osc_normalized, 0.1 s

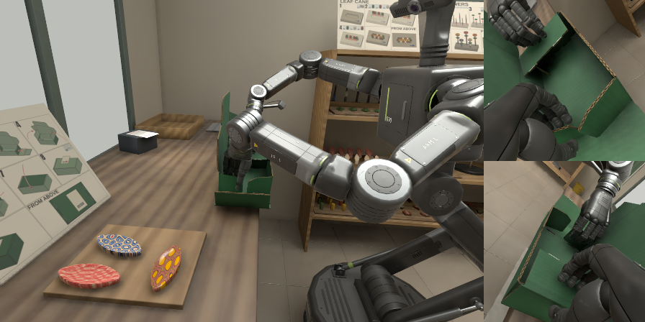R 531 -88 863, 4 16 -99, 7 98 16, 33, tips 15 22 124, 21 71 125, 4 71 125, -12 71 122, -28 73 109. L 561 140 827, 14 1 -99, -7 100 0, 23, tips 15 -29 124, 21 -66 125, 4 -67 125, -12 -68 122, -28 -70 109. Base. Camera 506 849 1167, 6 -93 -35, -100 -8 4

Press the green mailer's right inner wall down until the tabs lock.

[0.000, 0.000, 0.000, 0.000, 0.000, 0.000, 0.23, 0.000, 0.000, 0.000, 0.000, 0.000, 0.000, 0.000, 0.000, 0.000, 0.000, 0.000, 0.000, 0.000, 0.000, 0.000, 0.000, 0.000, 0.000, 0.000, 0.000, 0.000, 0.59, 0.002, -0.013, -0.005, 0.000, 0.000, 0.000, 0.000, 0.000, 0.000, 0.000, 0.000, 0.000, 0.000, 0.000, 0.000, 0.000, 0.000, 0.000]
